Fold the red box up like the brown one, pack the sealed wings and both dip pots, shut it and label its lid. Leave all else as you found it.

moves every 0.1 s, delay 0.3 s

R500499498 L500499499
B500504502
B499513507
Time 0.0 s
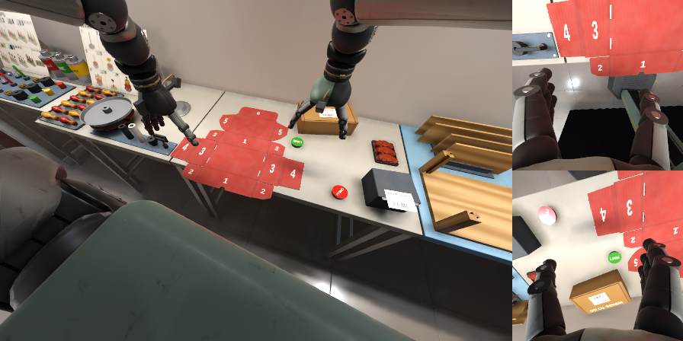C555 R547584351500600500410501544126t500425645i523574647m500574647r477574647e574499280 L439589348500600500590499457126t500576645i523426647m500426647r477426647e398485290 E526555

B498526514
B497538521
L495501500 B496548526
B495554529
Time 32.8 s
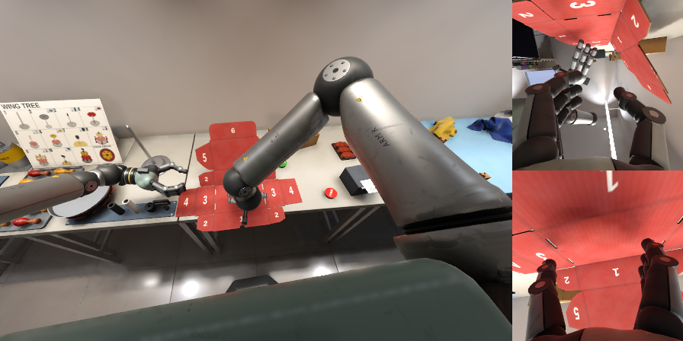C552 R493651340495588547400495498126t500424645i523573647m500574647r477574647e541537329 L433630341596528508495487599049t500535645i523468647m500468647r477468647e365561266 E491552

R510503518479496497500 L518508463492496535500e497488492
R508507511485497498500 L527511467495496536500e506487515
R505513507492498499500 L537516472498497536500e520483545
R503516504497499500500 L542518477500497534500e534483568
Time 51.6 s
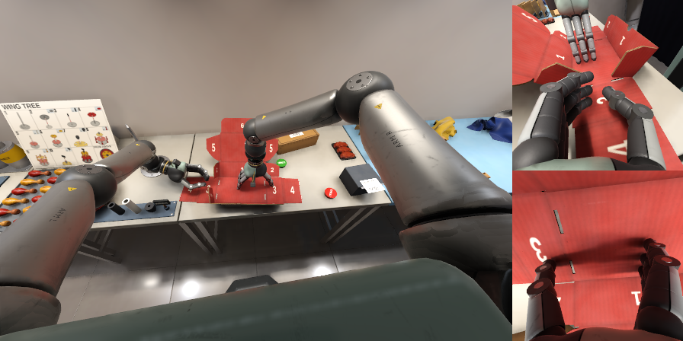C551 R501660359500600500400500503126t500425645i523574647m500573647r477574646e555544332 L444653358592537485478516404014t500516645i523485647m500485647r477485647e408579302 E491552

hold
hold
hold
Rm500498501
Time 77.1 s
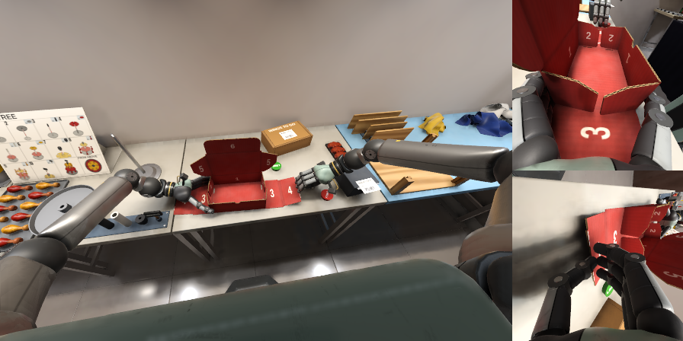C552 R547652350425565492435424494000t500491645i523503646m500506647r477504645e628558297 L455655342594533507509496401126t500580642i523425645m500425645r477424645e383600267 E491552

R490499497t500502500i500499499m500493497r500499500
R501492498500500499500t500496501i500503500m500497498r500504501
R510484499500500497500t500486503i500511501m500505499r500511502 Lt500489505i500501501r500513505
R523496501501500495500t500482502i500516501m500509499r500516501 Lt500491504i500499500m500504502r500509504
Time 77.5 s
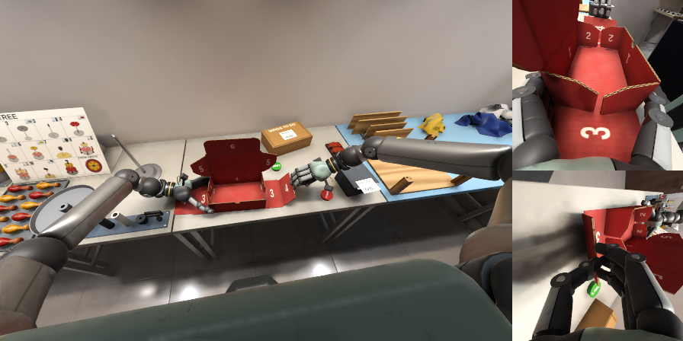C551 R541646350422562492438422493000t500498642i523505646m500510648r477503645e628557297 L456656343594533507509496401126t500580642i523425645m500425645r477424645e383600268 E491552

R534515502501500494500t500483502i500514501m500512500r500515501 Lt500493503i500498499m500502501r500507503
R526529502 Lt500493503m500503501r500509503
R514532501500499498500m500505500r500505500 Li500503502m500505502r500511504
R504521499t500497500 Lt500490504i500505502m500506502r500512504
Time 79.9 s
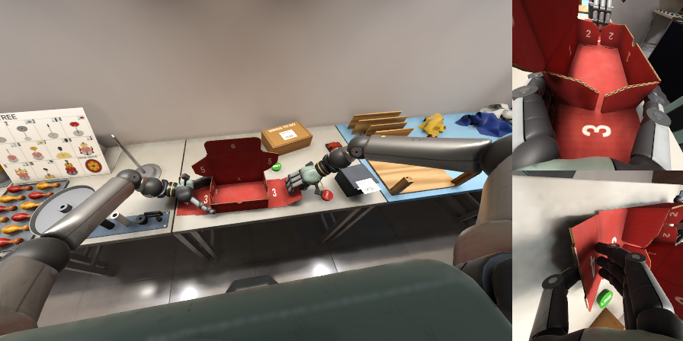C552 R538655349437577494423436492005t500483646i523505646m500505646r477507647e624557302 L457656342594533507509496400126t500581642i523427646m500426646r477426646e384600267 E491552

R485480496502500485500t500521489i500488494
R482479495501500484500t500521489i500488494m500489495e472478525
R476477493501500481500e457473532
R469477492502500479500e443472536 Lt500485506i500507503m500505502r500511504
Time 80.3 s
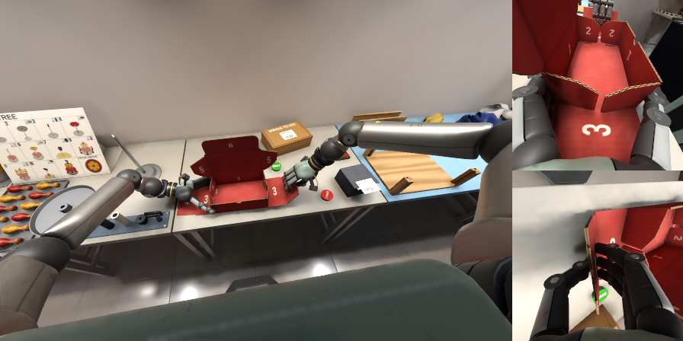C552 R535648348454589496412454491000t500488644i523503645m500504645r477504645e620550307 L457656342594532507509496400126t500581642i523425646m500426646r477426646e384600268 E491552

R465481492503499480500e434474534
R465485493502499480500e428478530
R469490493501500482500e429486523
R474493494501500486500e438486514
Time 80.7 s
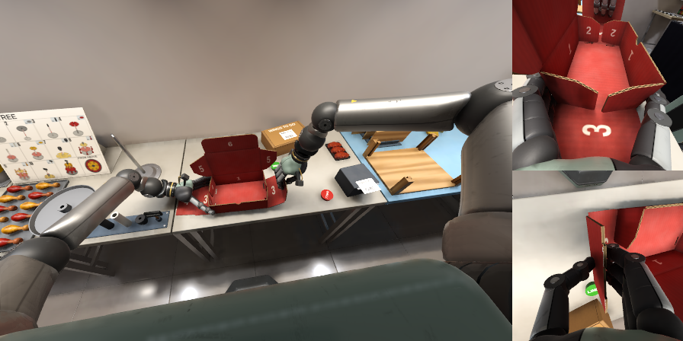C552 R526639346479598498403479491000t500489643i523504646m500504645r477504645e603540319 L457655342594532506508496400126t500582642i523426646m500426646r477427647e384600268 E491552

R484497496501500492500t500519490i500486493m500488494e461491507
R497499498500500499500t500515493i500489495m500491495r500493497e489496501
R512500500499500506500t500505498i500496499m500497499r500498499e523502496
R524499501499499513500t500499500i500501500m500501500r500501500
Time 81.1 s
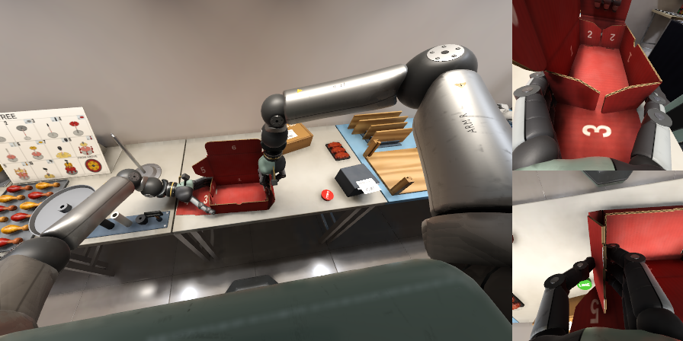C552 R515635345505600501401505490000t500489643i523504646m500504646r477504645e576532328 L457656342594532506508496400126t500582642i523427647m500427647r477427647e384600268 E491552

R533496502498499520500
R539494503498500525500m500501500r500501500
R542495505497500528500t500500499i500501500r500501500e585518452
R546497507497500531500t500497500i500503500m500503500r500503500e575522444
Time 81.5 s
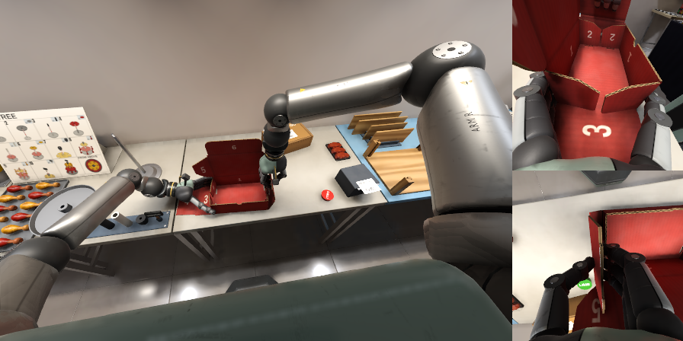C552 R518635345498600500400498490000t500488644i523505647m500505646r477505645e584532326 L458656342594532506508496400126t500582642i523427647m500427647r477427647e385600268 E491552

R547503509497500531500t500492500i500509499m500509499r500509500e558526447
R548512509497500528500t500487501i500514500m500514500r500514501
R543520507498500521500t500490501i500513500m500513500r500513501
R535524504500500514500t500494501m500509501
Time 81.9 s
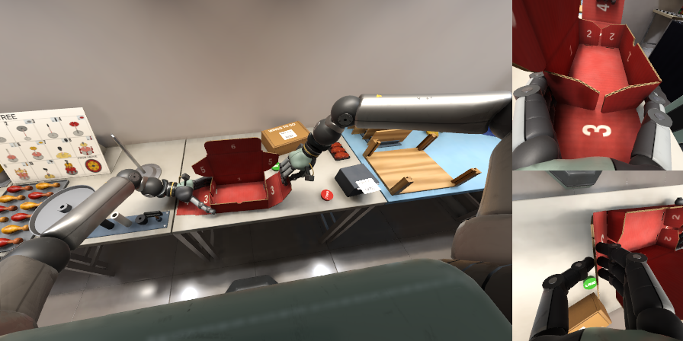C552 R534633347458591496410458491002t500486643i523507646m500506646r477506645e619540307 L457656342594533507509496400126t500581642i523427647m500427646r477426647e384600268 E491552

R520518501500500507500t500498501
R507508499t500501500
Rt500501500
R499499499
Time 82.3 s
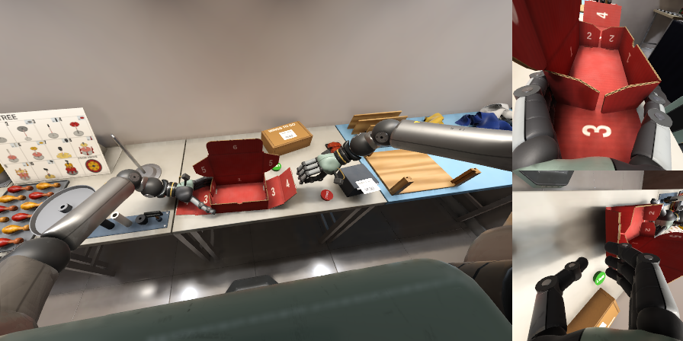C552 R551640350431572493428431493027t500476644i523520646m500520646r477520646e631550293 L457656342594533507509495400126t500581642i523427647m500427646r477426647e383600268 E491552

Li500505502m500503501r500510503
R493506497500500501500t500504500i500497500m500496500r500496500 L500498497499500500500t500494503i500502501m500501501r500504502
R483516494500501501500i500496500 L500497495498499499500t500501500i500499500m500500501r500499500
R473516492500501501500t500504500m500495500r500496500 L500497496498499499500m500500501
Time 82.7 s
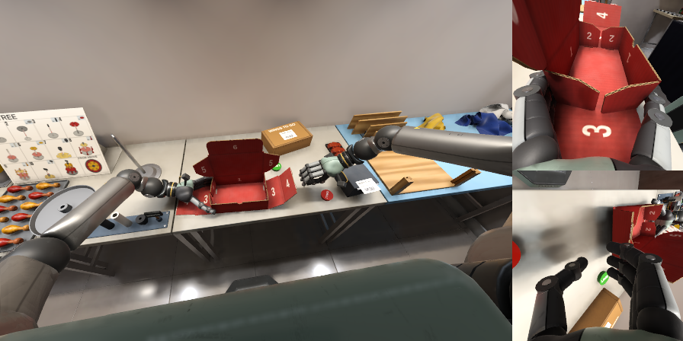C552 R553643350430571493430429493028t500476645i523522646m500522646r477521646e631551293 L457656342594533507509496400126t500581642i523427647m500427646r477426647e384600268 E491552

R465506492500501502500t500504500i500496500m500496500r500496500 Lt500501500m500500499
R462494492500500503500t500502500i500499500m500500501r500500501 Lt500500499i500500499m500500499r500500499
R463485493500500504500t500503499i500499500m500499500r500499500e493499509 Lt500501499i500498499m500498499r500498499
R464481492500500507500t500506498i500498499m500497499r500497499e495501507 Lt500501499i500498499m500497499
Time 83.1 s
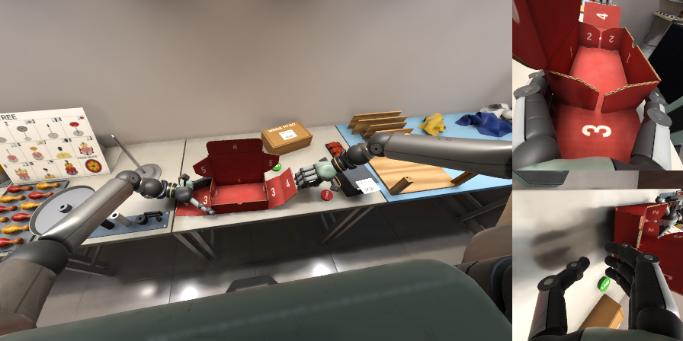C552 R547648349429570494430428494021t500479645i523519646m500518646r477518646e629554295 L457655341594532507510493401126t500583641i523425646m500425647r477425647e383601266 E491552

R464481492499500510500e495505506 Lm500498499r500498499
R467488494499500513500i500498500m500497499r500497499e494511506
R470496495499500516500t500503499e493517506 Lt500499500m500501500
R476503496499500514500t500502500i500499500m500499500r500499500e491519508 Lt500498500
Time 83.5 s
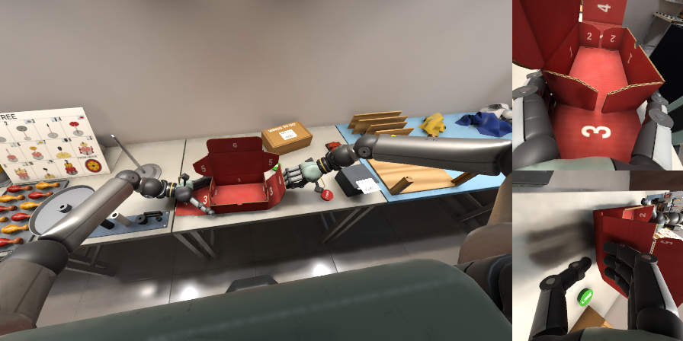C552 R530643346424565493435424494016t500483644i523516646m500516647r477516646e627554298 L457655341594532507510493401126t500585640i523423645m500423645r477423646e383601266 E491552

R483509498499500510500m500499500r500499500
R490508498t500501500i500499500r500499500 Lt500497501m500499499
R497504498500501502500t500496502i500501501m500502501r500502501 L500499498t500495503i500503501m500502501r500505502
Rm500503501 Lt500492505i500505502m500504502r500507503
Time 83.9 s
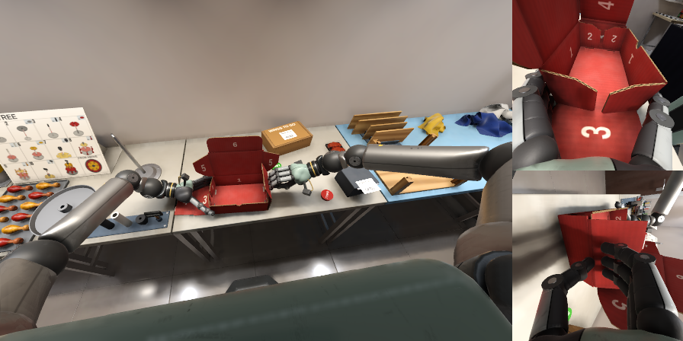C552 R517640344413548492452412496008t500487643i523514645m500513646r477513645e624560301 L457655341594532507510493401126t500586639i523422645m500423645r477422645e383601266 E491552

Rm500503502r500503502 Lm500505502
Ri500501501m500503501 Lr500505502
Rm500503501r500502501 Li500504502m500504502
Lt500496502i500502501m500502501
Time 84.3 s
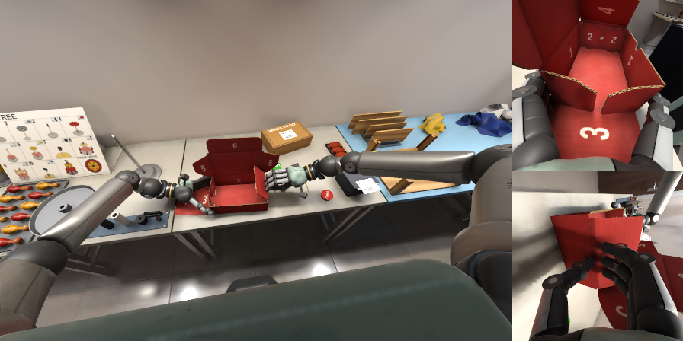C552 R515642344410544492456410496010t500485644i523514646m500513646r477514646e623563302 L457655341594532507510493401126t500584640i523423645m500423645r477424646e383601266 E491552

R499502498m500501500 Lt500497502m500501501r500503501
R499509495m500499500r500502500 Lt500498501i500501501r500502501
R499514494i500501500 Lt500498501
R500516495 Li500501500m500501500
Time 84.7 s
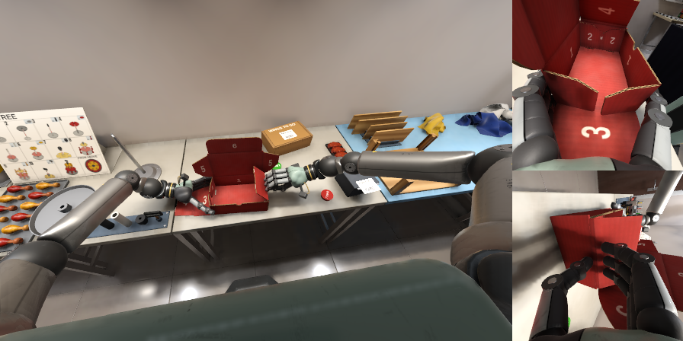C552 R515642344410544492456410496015t500484645i523514646m500516647r477515647e623563302 L457655341594532507510493401126t500583641i523425646m500425646r477425646e383601266 E491552

R500517496m500497499 Lt500499500i500501500r500501500
R501519497i500495499m500494498r500496499 Lt500500501m500499500r500501500
R501519497i500492499m500491498r500493499 Lt500501500i500499500r500499500
R502515497t500503499i500492497m500491497r500493497 Lm500499500r500499500
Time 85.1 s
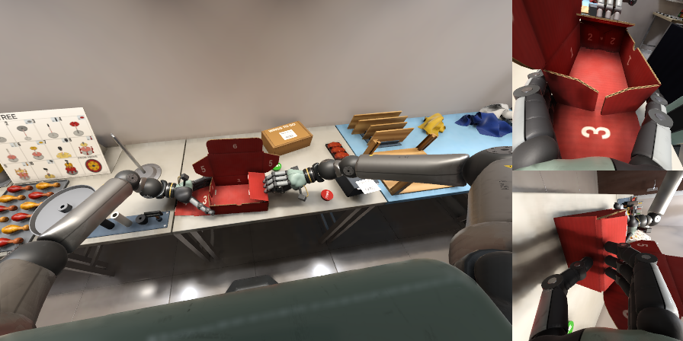C552 R515646343410543493457410496018t500484645i523520648m500520648r477519648e622566302 L457655341594532507510494401126t500583641i523424646m500425646r477425646e383601266 E491552

R501511497t500505499i500490497m500489497r500490497 Lt500500499i500499499m500499499r500499499
Li500499499m500499499r500499499
R501503497t500506498i500488497 Lt500503498i500496498m500497498r500497498
R501493497t500506498m500487497r500488497 Lt500503497i500497498r500497498
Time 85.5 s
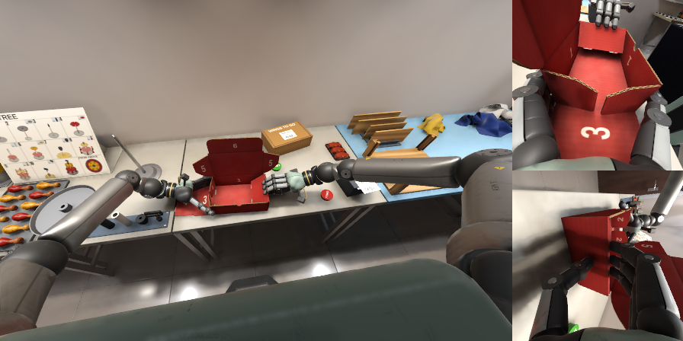C551 R515650343410542493458409496022t500485644i523525649m500525649r477524649e621568303 L457655342594532507510493401126t500586640i523423645m500423645r477423646e383601267 E491552

R500486497500500496500t500506498m500488497 Lt500503498
R497486497501500492500t500502500i500493498m500492498r500493498 Lt500501499
R495490498501500488500t500495500i500499499m500500499r500500499e497483507 Lt500498501m500502500r500501500
R494494498501500485500t500491501i500503500m500504500r500504500e493481511 Lt500491505i500504502m500505502r500504502
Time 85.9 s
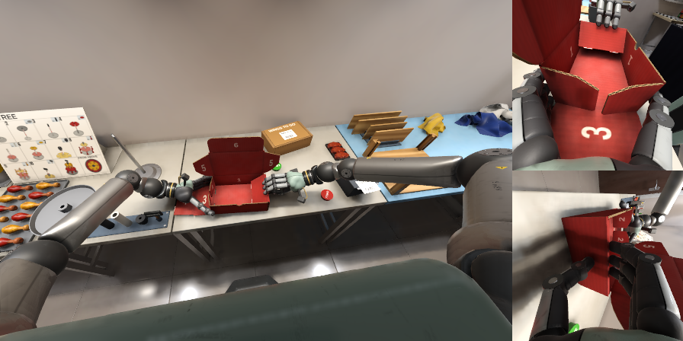C552 R515649343410544493456410496019t500486644i523523648m500523648r477523648e622567302 L457655341594532507510493401126t500587638i523420644m500421644r477421644e383601266 E491552

R494497499501500483500t500493501i500502501m500502500r500502501e489482514 Lt500486507i500508503m500508503r500507503
R494500498501500482500t500491501i500505501m500504500r500504501e485483517 Lt500478510i500513506m500511505r500511505
R494502499502500481500t500496500i500503500m500502500r500502500 Lt500478509i500513505m500513505r500512504
R494507498502500478500i500503500m500503500r500503500 Li500510504r500511504
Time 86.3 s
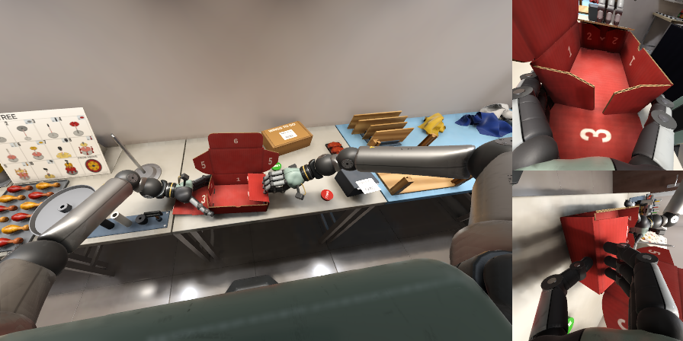C552 R513645342419558494442418495018t500482644i523518646m500518647r477518646e622560304 L457655341594532507510493401126t500588637i523419642m500421644r477421644e383601266 E491552

R494512498502500474500r500501500 Lt500489505i500503501m500507503r500508503
R493518498502500469500 Lt500494503i500500501m500504502r500506502
R494521498502500467500e430482540 Lt500496502i500498499m500503501r500504502
R495521498502500468500i500499500m500499500e423484535 Lt500497501i500498499m500503501
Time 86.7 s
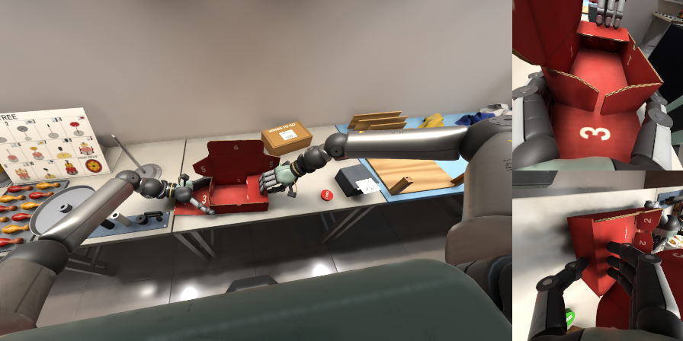C552 R512647342438579495422438494028t500476645i523522647m500522647r477522647e614553312 L457655341594532507509493401126t500581641i523427646m500426646r477424645e383601267 E491552

R497518499502500473500t500503500m500499500r500499500 Lt500498501i500498499m500502501r500503502
R501513499502500480500t500504500m500499500 Lt500499501i500499500m500501501r500503501
R504508498502500487500t500504500m500500499
R504503498501500494500t500504500m500500499 Lm500501500r500502501
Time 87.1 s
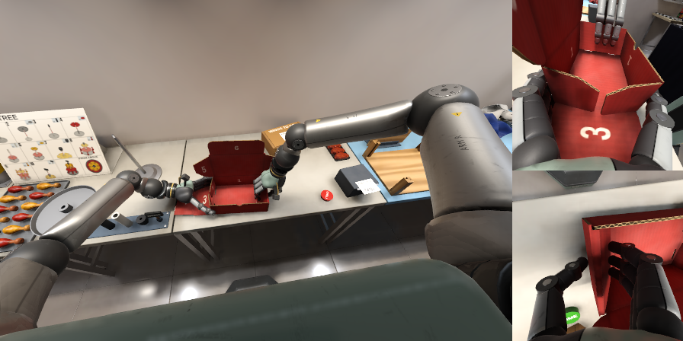C552 R510655342479598498403479492030t500476645i523524647m500524647r477523647e588547327 L458656341595532507509493401126t500583640i523425646m500425646r477424645e384601267 E491552

R502501499t500504500m500501500 Lt500498501
Rt500504501 Li500499500m500500499
Rt500504501 Lr500501500
Rt500505500 Lt500499500
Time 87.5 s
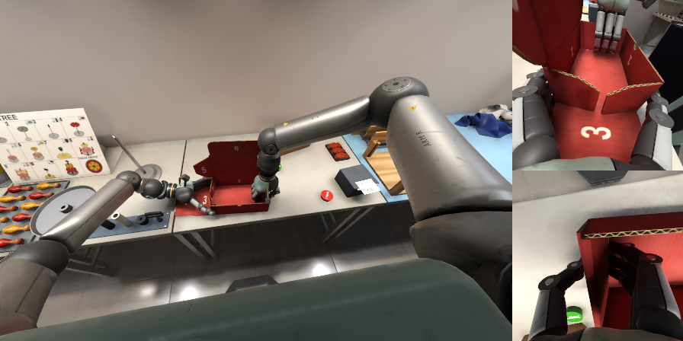C552 R511659342500600500400500492026t500480645i523524647m500524646r477523647e572546331 L458656341594532507510493401126t500584640i523424645m500425646r477424646e384601266 E491552

Rt500506500 Lm500500501
Rt500504498i500497499m500498500r500497499
Rt500512494i500492497m500493498r500492497
Rt500520489i500487496m500489497r500487496
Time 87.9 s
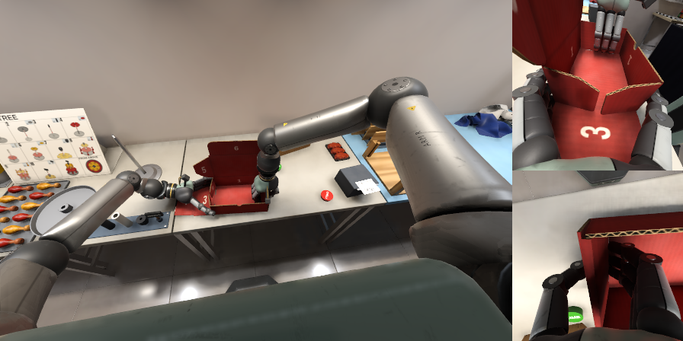C552 R511659342500600500400500492023t500484645i523524647m500525646r477523647e572546331 L457656341594532507510493401126t500584640i523423645m500425645r477424645e384601266 E491552

Rt500522488i500487496m500489497r500487496
Rt500519490i500489497m500491497r500489497
R500497499500500502500m500492498
R502494499500500507500t500515492i500491497r500491497 Lr500500501
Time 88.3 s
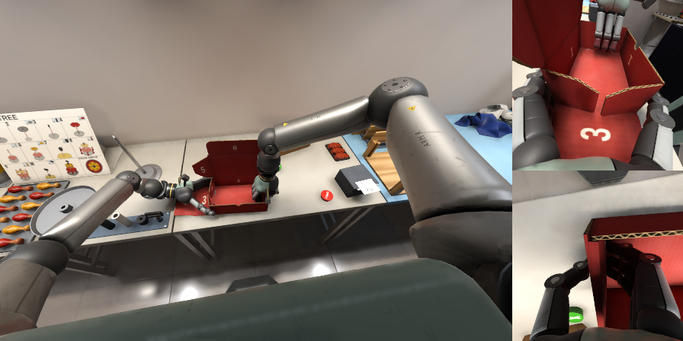C552 R511660342500600500400500492011t500491643i523519645m500519645r477518645e572546331 L457656341594532507510493401126t500584640i523423645m500424646r477424645e384601266 E491552

R503492500500500508500
R502495499500500505500i500490497m500492497r500490497 Lr500501500
R500498499t500515493
R499499499
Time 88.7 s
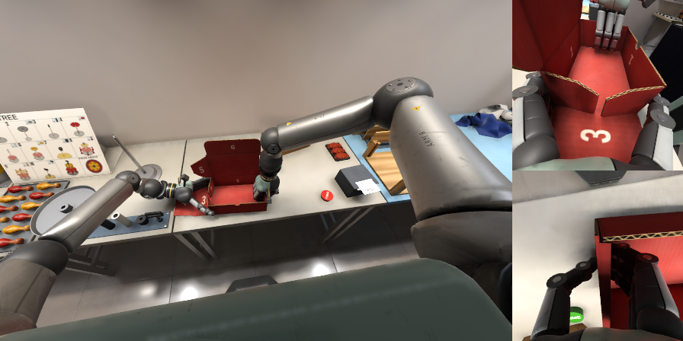C552 R512659342496600500400496492004t500494641i523516645m500516645r477516645e576546330 L457656341594532507510493401126t500585639i523422645m500424646r477423645e384601266 E491552

hold
hold
hold
R500499499500500500500t500509496i500494498m500495498r500494498
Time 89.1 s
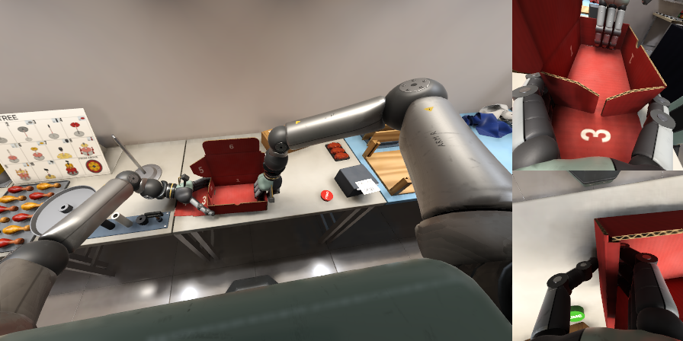C552 R512658342491600500401492492004t500494642i523516645m500516645r477516645e580546329 L457656341594532507510493401126t500585639i523422645m500424646r477424645e384601266 E491552

R500500499500500499500t500501500i500499500m500499500r500499500
Rt500499500i500501500m500501500r500501500
R500500499500500499500
R500500499500500498500t500500499i500501499m500501499r500501499
